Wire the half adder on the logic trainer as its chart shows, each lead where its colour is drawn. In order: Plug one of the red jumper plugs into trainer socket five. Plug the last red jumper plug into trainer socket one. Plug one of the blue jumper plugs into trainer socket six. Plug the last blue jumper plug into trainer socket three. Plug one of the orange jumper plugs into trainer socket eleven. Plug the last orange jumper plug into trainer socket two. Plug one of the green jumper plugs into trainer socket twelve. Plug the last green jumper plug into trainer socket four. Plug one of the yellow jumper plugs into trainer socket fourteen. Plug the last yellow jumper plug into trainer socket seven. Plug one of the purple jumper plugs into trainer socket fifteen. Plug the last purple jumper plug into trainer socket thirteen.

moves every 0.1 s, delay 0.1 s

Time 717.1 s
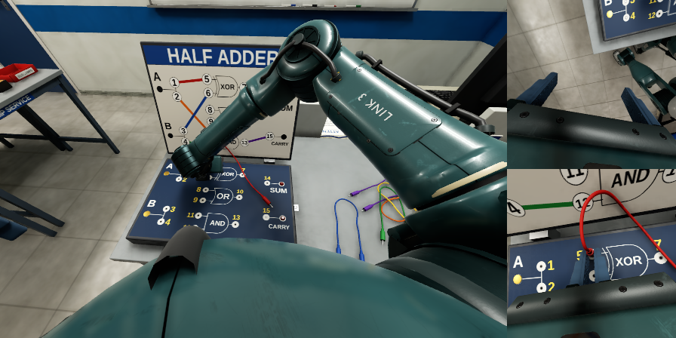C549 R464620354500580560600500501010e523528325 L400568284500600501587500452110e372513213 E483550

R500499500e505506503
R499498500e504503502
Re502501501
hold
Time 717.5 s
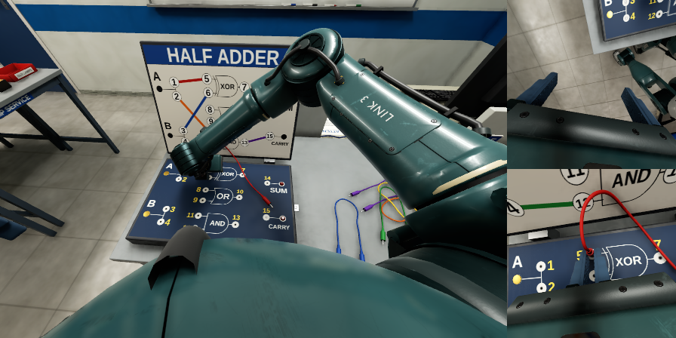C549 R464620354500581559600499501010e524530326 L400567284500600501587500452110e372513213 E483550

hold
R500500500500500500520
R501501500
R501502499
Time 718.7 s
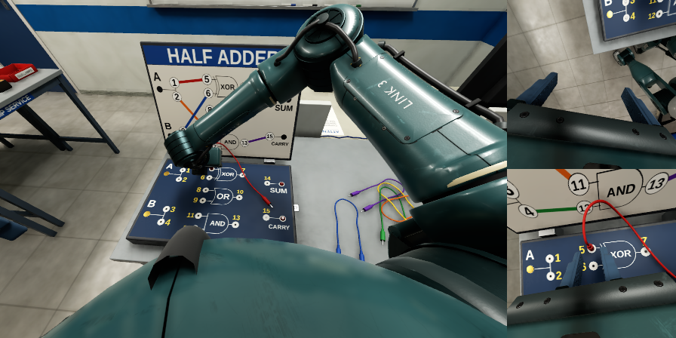C549 R466608349499585553600499503035e530521327 L400568284500600501587500452110e372513213 E483550

R517467489477491499500
R524469487473489497500
R528475485471488496500
R531483483470488494500
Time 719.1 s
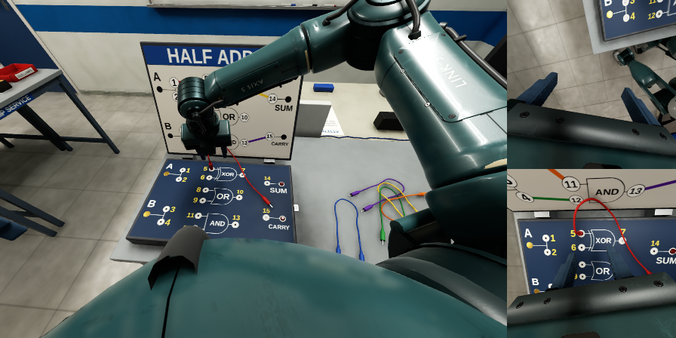C549 R476595344497599517598500519050e548516329 L400568284500600501587500452110e372513213 E483550

R533491482471487493500
R535501481471486491500
R536509480472485490500
R536516479473484488500
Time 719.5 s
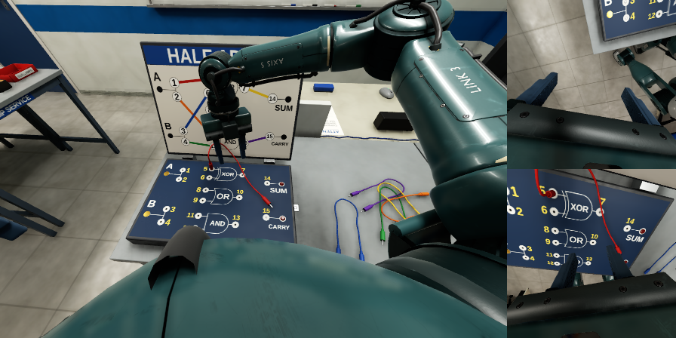C549 R491594335511596475592500539050e555524331 L400568284500600501587500452110e372513213 E483550

R534520480475484487500
R529527482476484485500e480526502
R523531487477485485500
R515528492482488487500
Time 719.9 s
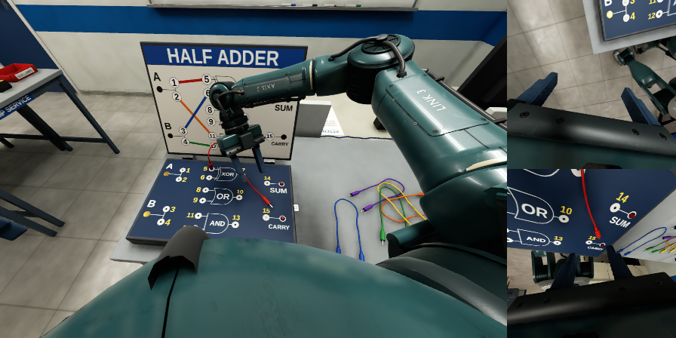C549 R503605328538576448580500560050e548536332 L400568284500600501587500452110e372513213 E483550

R509521495488491490500
R504511497
R501504499499499499500
hold
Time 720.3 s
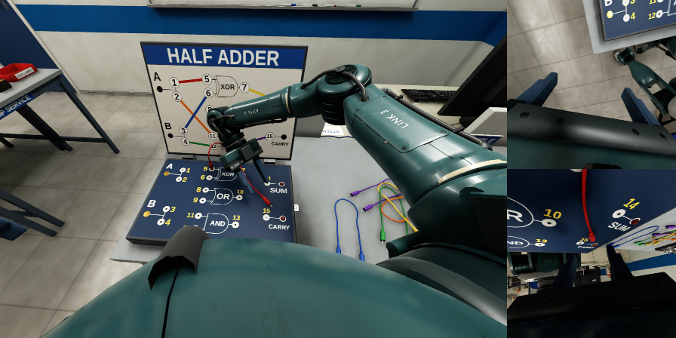C549 R506610326549566443575501566050e542543331 L400568284500600501587500452110e372513213 E483550

hold
R505506496501501500480
R509511492
R511514490500502499500
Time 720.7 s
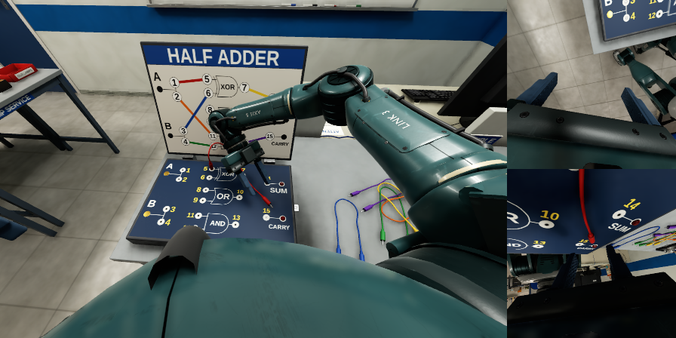C549 R508614324549566443576500565036e544543331 L400568284500600501587500452110e372513213 E483550

R511514490500502499500
R508514493
R504514496
R501512498
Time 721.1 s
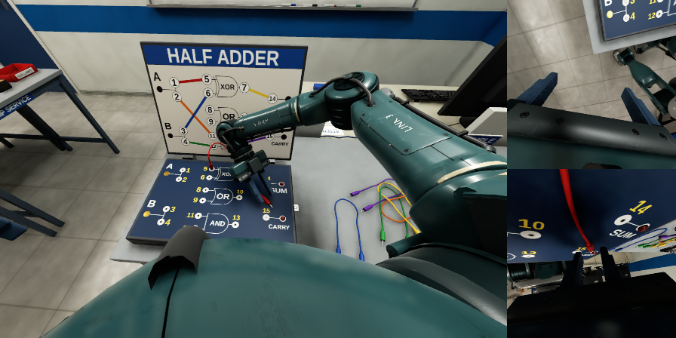C549 R511619321548566442577499564030e547546331 L400568284500600501587500452110e372513213 E483550

R500509500
hold
R500503500
R500503500501500501470
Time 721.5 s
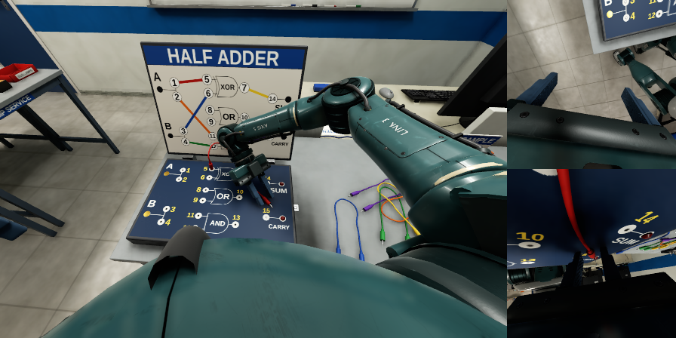C549 R511621321548566442577499564030e546548331 L400568284500600501587500452110e372513213 E483550

hold
hold
R501503500500500500500
hold
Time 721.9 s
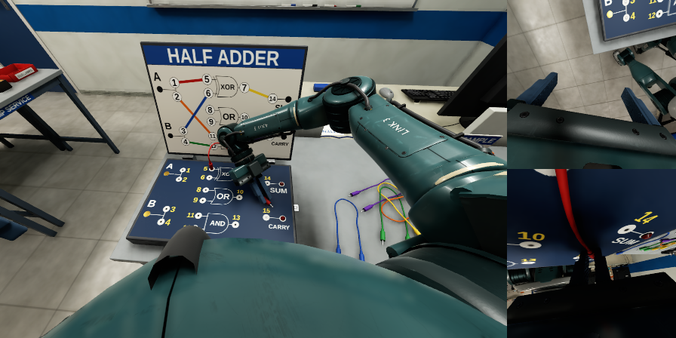C549 R511621322548566442577499564011e546547331 L400568284500600501587500452110e372513213 E483550

hold
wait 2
R499488500503500503500
R495473502507500506500e512473504
R489460506511499509500
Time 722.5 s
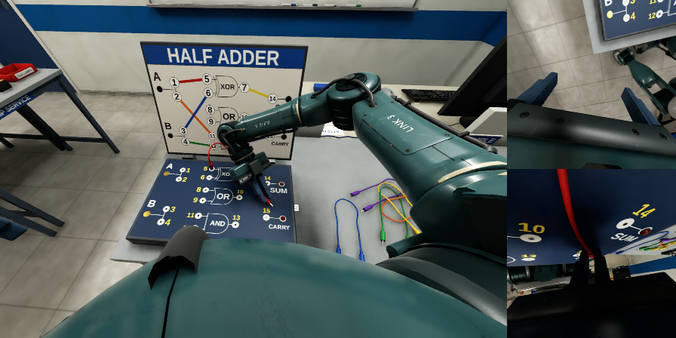C549 R510615322545571446577500564011e549541332 L400567284500600500587500452110e372513213 E483550

R483456508514498512500
R476459512516498514500
R470466516517498515500
R464472518518499516500
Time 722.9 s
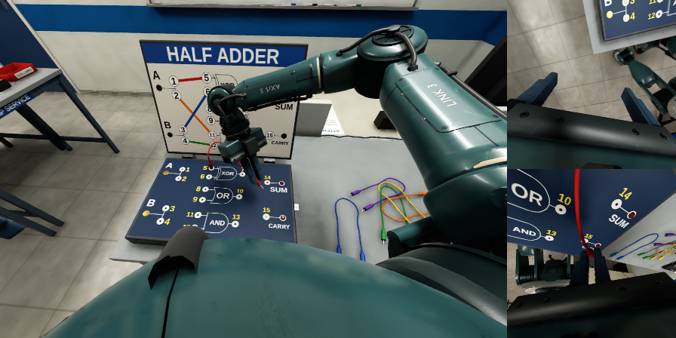C549 R498596328527591469575500566010e554526332 L400566284500600501587500452110e372512213 E483550

R460478519519500517500
R456487520519503517500e493485498
R454496520518506516500e486491499
R452502520517508514500e481494498
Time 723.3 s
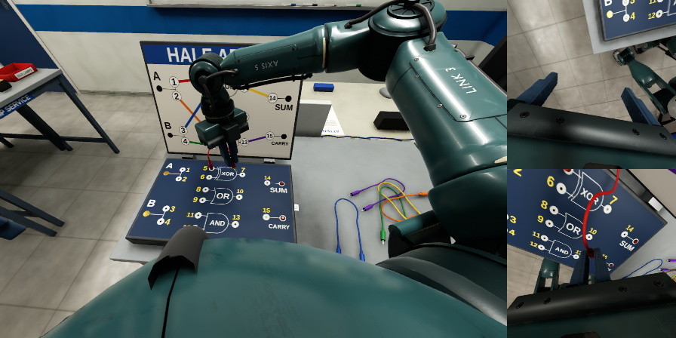C549 R482592335506600492578500563010e551521331 L400568284500600501587500452110e372513213 E483550

R451505520516509513500e476499498
R451505520517509512500
R452506520518509512500
R453511519519510512500
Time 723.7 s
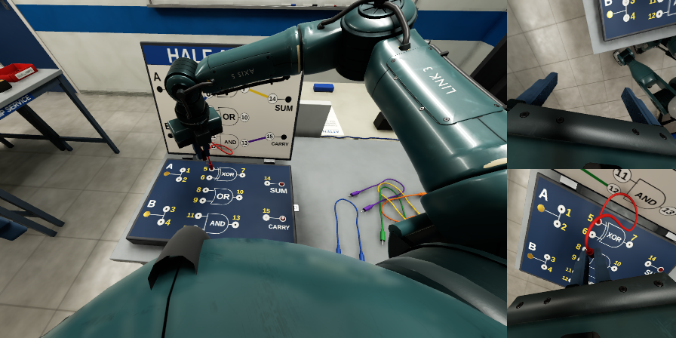C549 R458594345487597522586500551011e539521329 L400568284500600501587500452110e372513213 E483550

R453516519520510512500
R458526518522511511500
R466533516523512510500
R476530510520509509500
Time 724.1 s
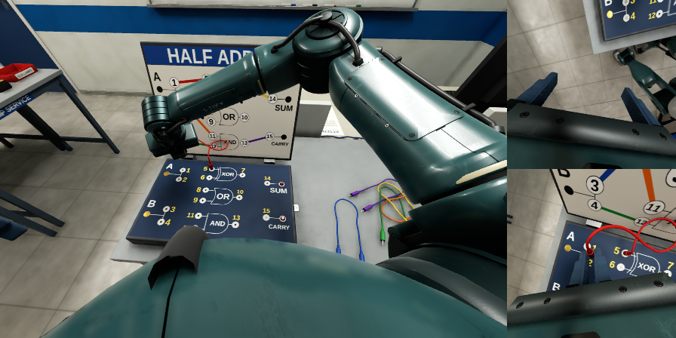C549 R442604352479584550593500538011e522526324 L400568284500600501587500452110e372513213 E483550

R486523505514506506500
R495514503507503503500
hold
R501501501
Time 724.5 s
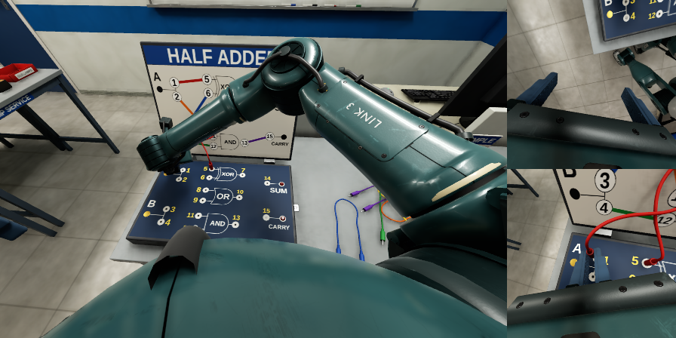C549 R438610353477575562594502533011e516531322 L400568284500600501587500452110e372513213 E483550

hold
R501502500
R502507499
R504513499501500500500
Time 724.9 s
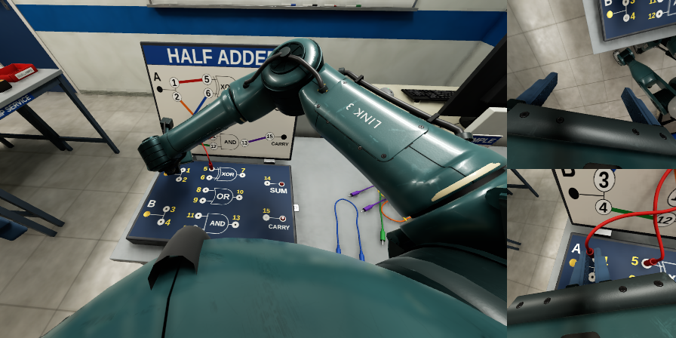C549 R439611353477575562594501533011e516532322 L400568284500600501587500452110e372513213 E483550

R503515499
R501515499
R500512500
R500509500
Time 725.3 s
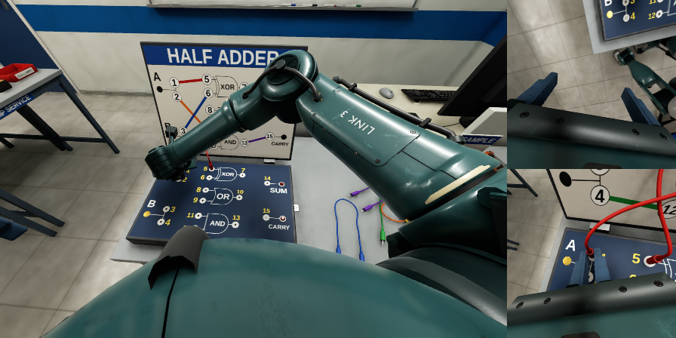C549 R440617353477574563594501533010e516536322 L400568284500600501587500452110e372513213 E483550

R500508500
R500509500499500499500
R501510500
R501511500
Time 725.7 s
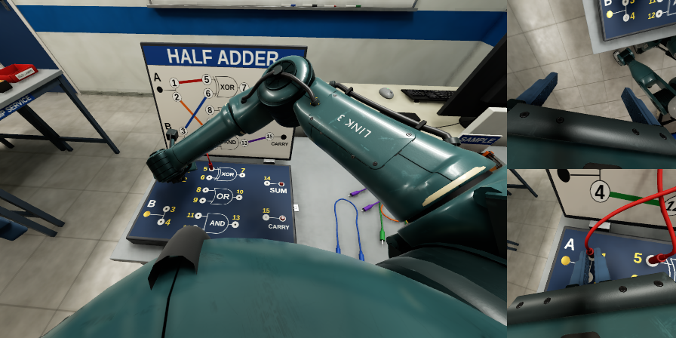C549 R439618353477574563594501533010e515537322 L400568284500600501587500452110e371513214 E483550

R502512499
R502512499
R502513499
R502512499
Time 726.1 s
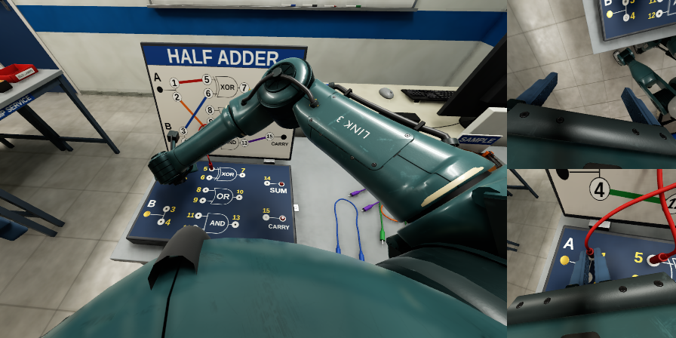C549 R440619353477574564594501533011e515538322 L400568284500600501587500452110e371513214 E483550

R503512499
hold
R503514499
hold
hold
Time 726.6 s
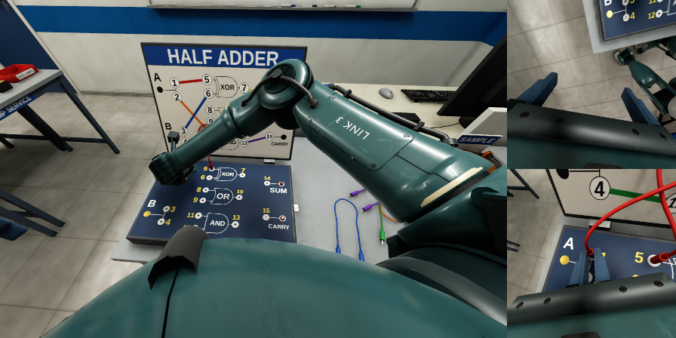C549 R439619353476573564594501533010e515538322 L400568284500600501587500452110e371513214 E483550

hold
R501509499
R500504500e502505501
R499501500e503508502
R499499500e504506502
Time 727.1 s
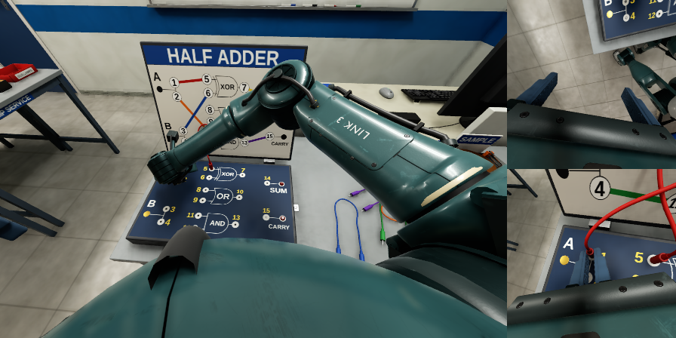C549 R439619353478575563594501533010e516539322 L400567284500600501587500452110e372513213 E483550

R499498500e501503501
Re502501501
hold
R499498500
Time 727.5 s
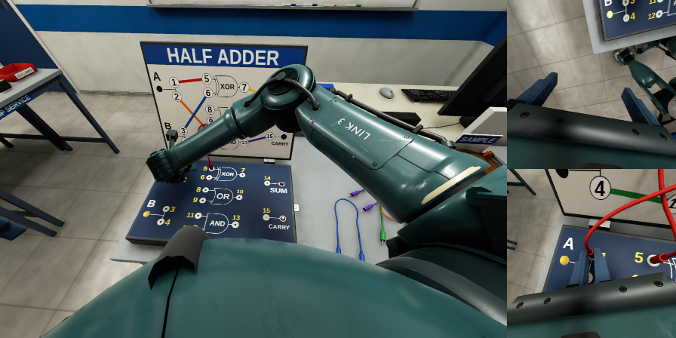C549 R439619353478575562594500533010e516540322 L400567284500600501587500452110e372513213 E483550

R499498500500500501519
R499499500
R500501500
hold
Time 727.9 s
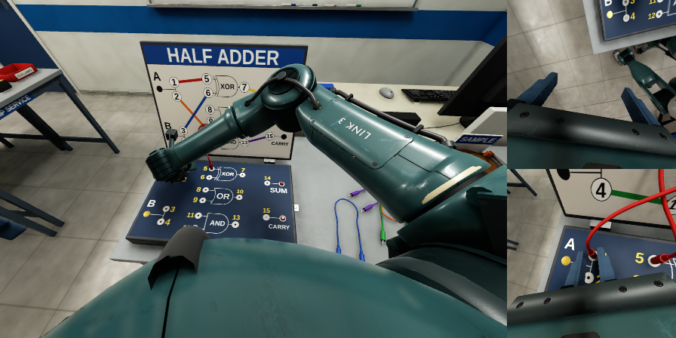C549 R439619353477575562594501533029e517540323 L400567284500600501587500452110e372513213 E483550

R502501500
R502495497
R502489495
R502484492499500499500
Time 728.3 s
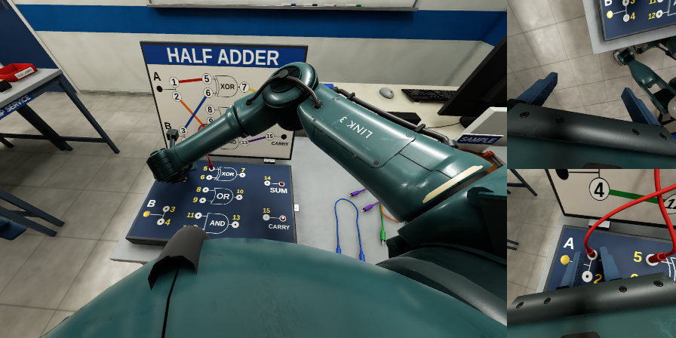C549 R440616351477575562594501533029e517538323 L400567284500600501587500452110e372513213 E483550

R503480491498501499500
R504476491496503498500
R505473492493505497521
R508465488485508496500
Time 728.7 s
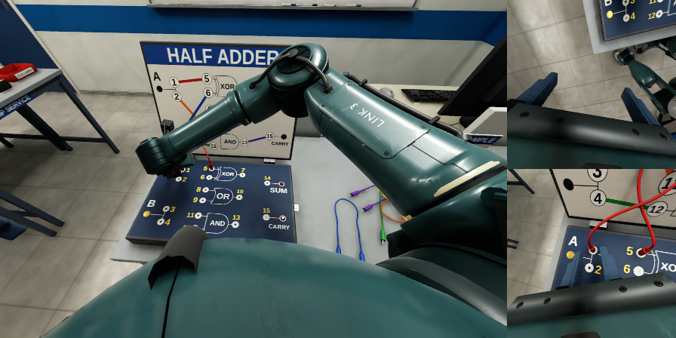C549 R442606348482579558596501529035e519531324 L400567284500600501587500452110e372513213 E483550

R513458482477512495500
R519458476472514495500
R523464470471514496500
R526470467471514497500
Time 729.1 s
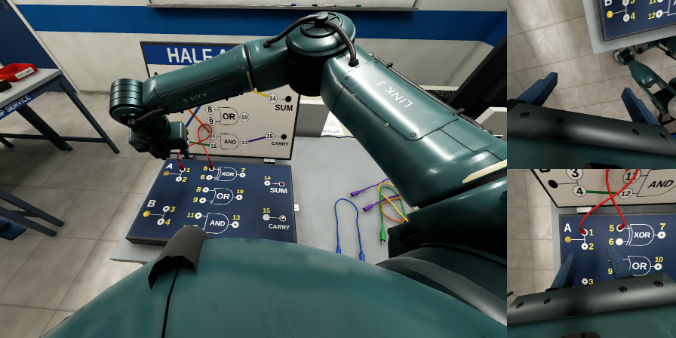C549 R449589338496596526600502509050e525523325 L400567284500600501587500452110e372513213 E483550

R529475465470514499500
R531479465471514500500
R533481466472514501500
R537486469474512502500
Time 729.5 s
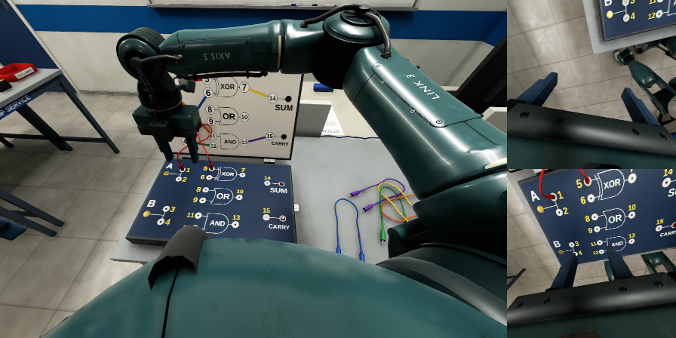C549 R463579323497599484599501488050e539525330 L400567284500600501587500452110e372513213 E483550

R541493473478510503500
R545503479483506503500
R547512484488503502500e554515499
R548515486491502501500
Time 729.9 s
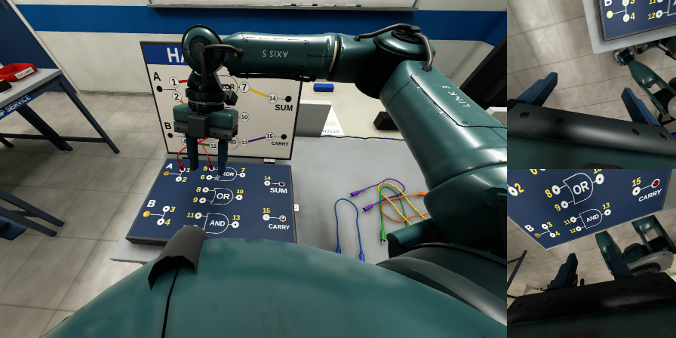C549 R484579312489591459597501478050e562531332 L400567284500600501587500452110e372513213 E483550

R549515487492501501500
R549513488493500501500
R549513488493501501500
R549512488493501501500
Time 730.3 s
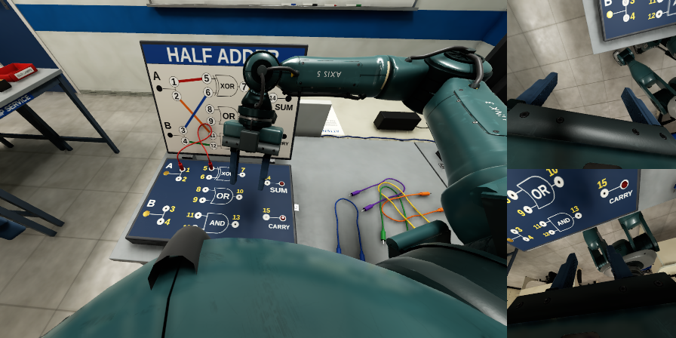C549 R506585307487585450597501476050e584537326 L400567284500600501587500452110e372513213 E483550

R549512488494500501500e546506475
R548512488494500501500
R547514488493500501500
R547515488493500501500
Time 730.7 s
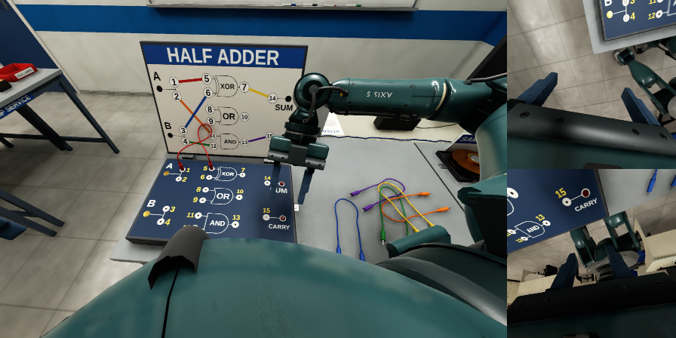C549 R524590302485580442597501476050e605541313 L400567284500600501587500452110e372513213 E483550

R546516489493500501500
R546520489493500501500
R544523490493501502500
R541528491492501502500
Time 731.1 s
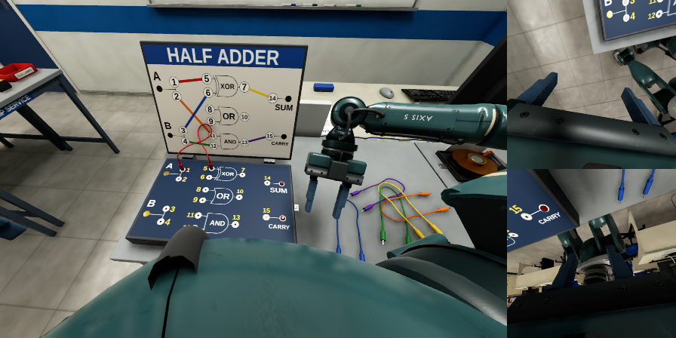C549 R545598297482573434597501475050e618542298 L400567284500600501587500452110e372513213 E483550

R536533492492500502500
R530540493491500502500
R523543495491501502500
R514537497494500501500
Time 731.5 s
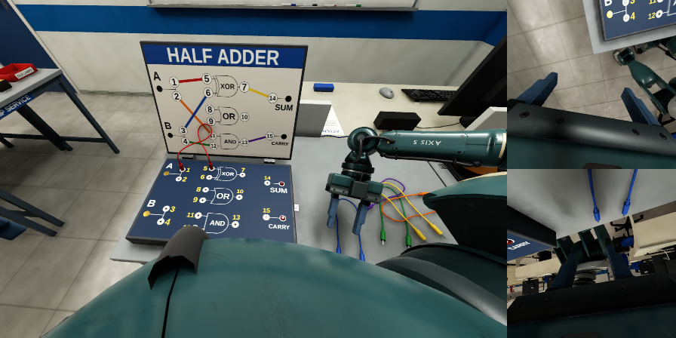C549 R558615294479563425596501473050e621545294 L400567284500600501587500452110e372513213 E483550

R507526499497500500500e494505509
R503513500498500500500
hold
hold
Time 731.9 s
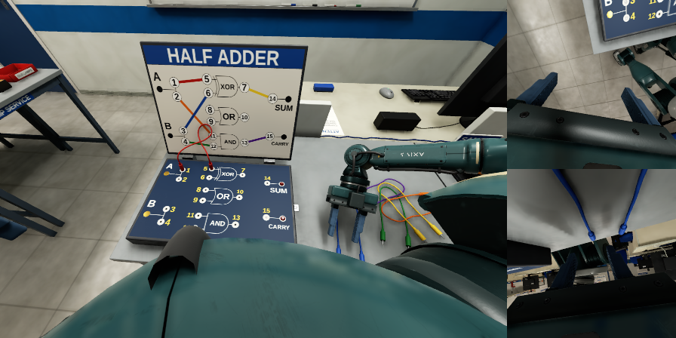C549 R560622294478560423596500473050e619547296 L400568284500600501587500452110e372513213 E483550

hold
hold
R499506494501500500479
R498511487501499500500
R498513484
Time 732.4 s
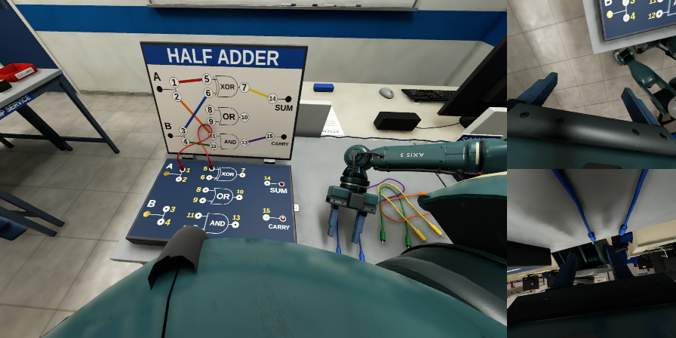C549 R560624292479560423596500474044e619547296 L400568284500600501587500452110e372513213 E483550

R498514485500499500500
R499515490
R499514495
R499511497
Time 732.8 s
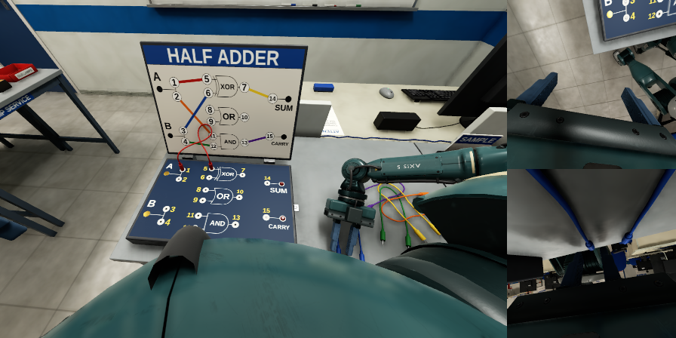C549 R559630286480560423597500475029e618550297 L400568284500600501587500452110e372513213 E483550

R499508499
R500505500
R500506500501500500470
hold
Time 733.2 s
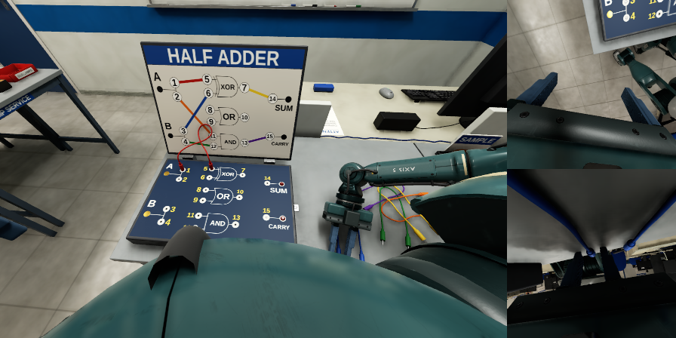C549 R559632286481560422597499475028e618550298 L400568284500600501587500452110e372513213 E483550

hold
hold
hold
hold
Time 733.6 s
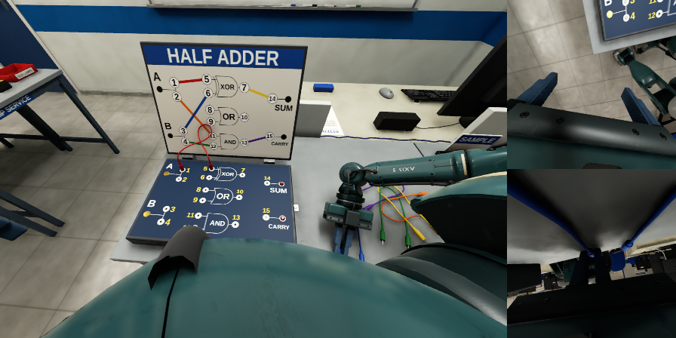C549 R560632286481559422597499476011e617550298 L400568284500600501587500452110e372513214 E483550

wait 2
R499488499501501501500
R501469499
R502454499499501501500
R501448499498501501500
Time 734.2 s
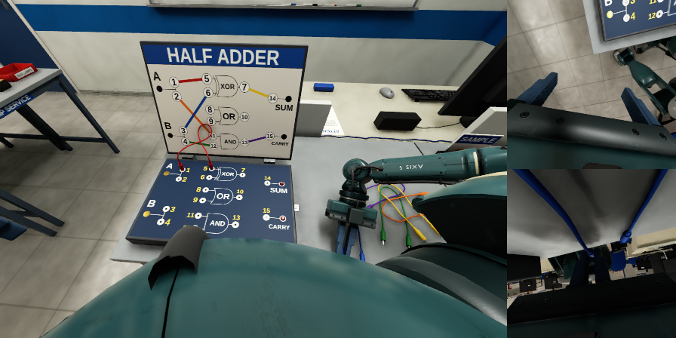C549 R560620286479560423597500474011e622545292 L400567284500600501587500452110e372513213 E483550

R500445499497501501500
R499445499497501501500
R499444499496501501500
R498445499496501501500
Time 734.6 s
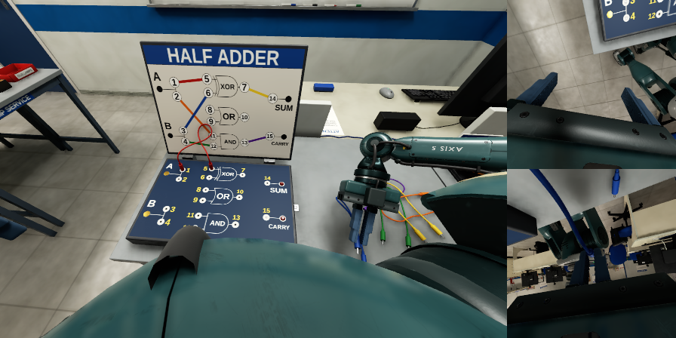C549 R560599286477558422596501473011e626539284 L400567284500600501587500452110e372513213 E483550

R497446499496501501500
R496446499496501501500
R494446498495502501500
R493445498494502502500
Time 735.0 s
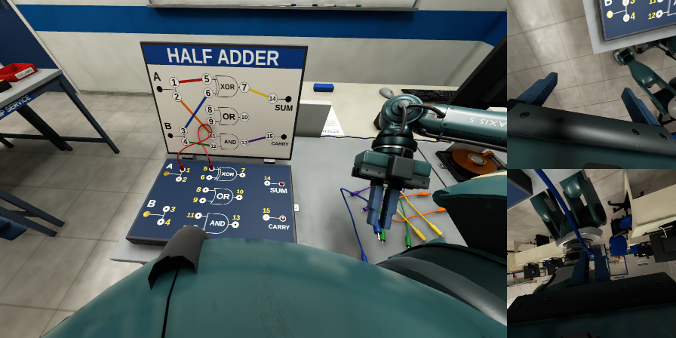C549 R558576285475554419596501470011e627537280 L400567284500600501587500452110e372513213 E483550

R491446498494502502500
R490446499494502502500
R489446499493503502500
R489446499493503503500
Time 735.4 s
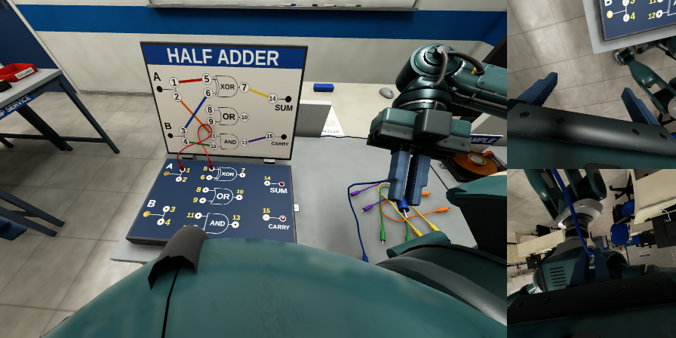C549 R554553285471547417594501467011e626536283 L400567284500600501587500452110e372513213 E483550

R490447499495502502500
R490449501496501502500
R485460504e489492522 Le500500500
R480472508498500501500
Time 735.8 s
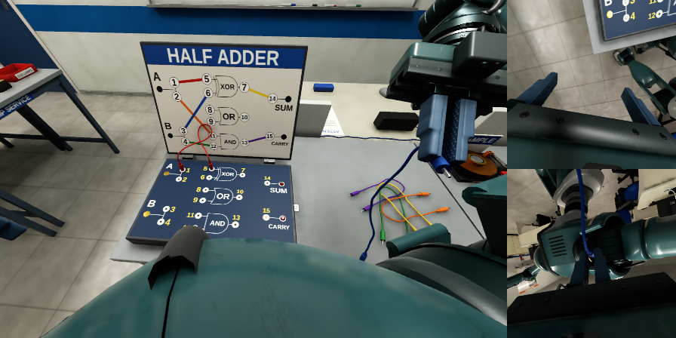C549 R549531285467541415593501464011e623534291 L400567284500600501587500452110e372513213 E483550

R477482510
R476488511498501501500
R472491512498501501500
R469493512498501501500
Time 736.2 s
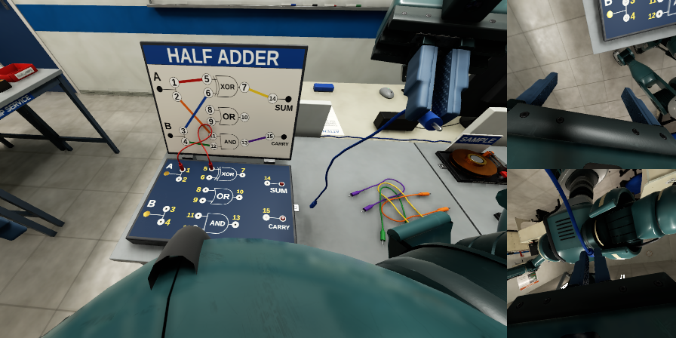C549 R539524289466538414593501464011e615531302 L400567284500600501587500452110e372513213 E483550

R467494513498501501500
R468495514498501501500
R471497513
R474499511e480495517
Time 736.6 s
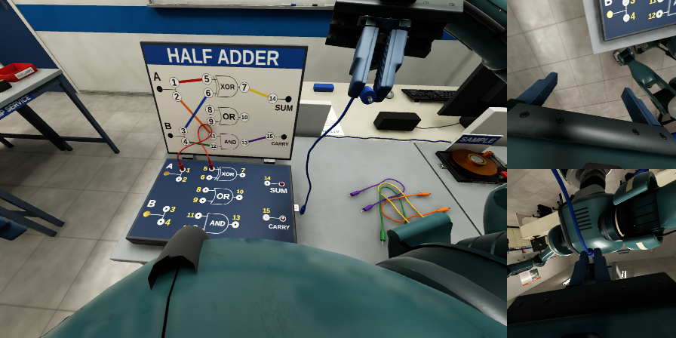C549 R525522295465536413593501463011e605530313 L400567284500600501587500452110e372513213 E483550

R475500511e481494515
R477500510499500501500e482495513
R481500508e486498510
R488500506
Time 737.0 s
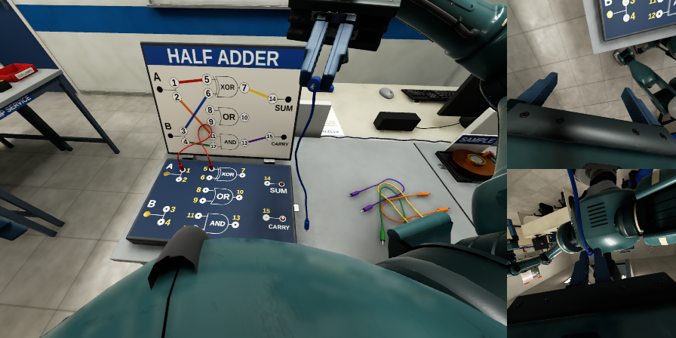C549 R514521300465534413593501463011e597528319 L400568284500600500587500452110e372513213 E483550

R494500503
hold
hold
hold
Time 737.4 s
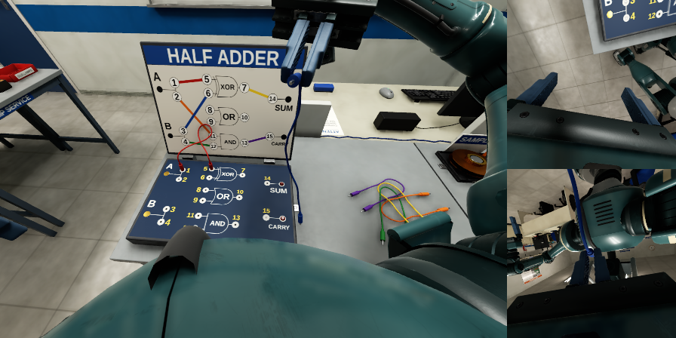C549 R512522301465534413593501463011e595528320 L400568284500600501587500452110e372513213 E483550

hold
hold
hold
hold
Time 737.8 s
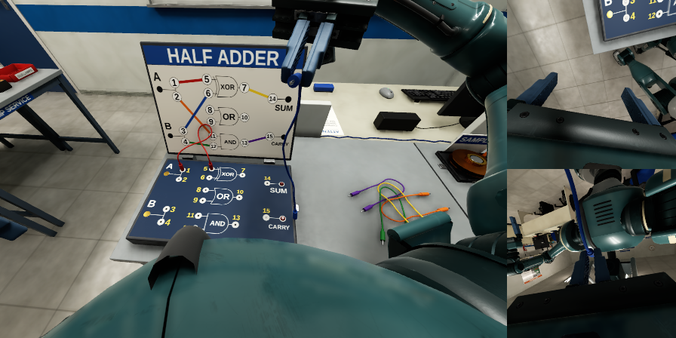C549 R512522301465534413593501463011e596528320 L400568284500600501587500452110e372513213 E483550

hold
hold
hold
hold
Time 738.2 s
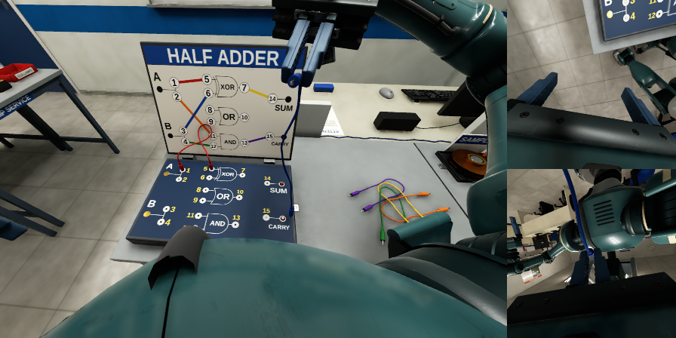C549 R512522301465534413593501463011e596528320 L400568284500600501587500452110e372513213 E483550

R494501503
R488503507
R482506509
R479508511
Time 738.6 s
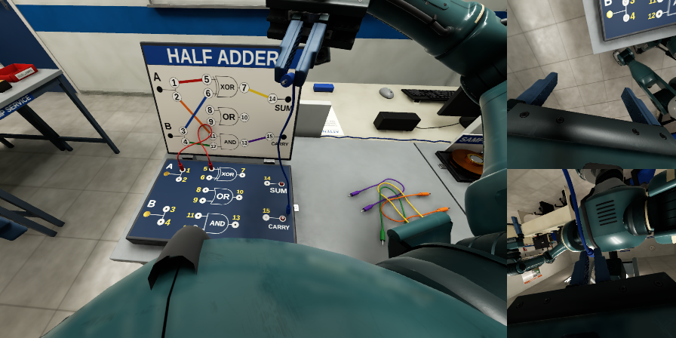C549 R507523303465534413593501463011e591528322 L400568284500600501587500452110e372513213 E483550

R479511511501500499500
R481515511502500499500
R483524510504500499500
R486531509505499498500
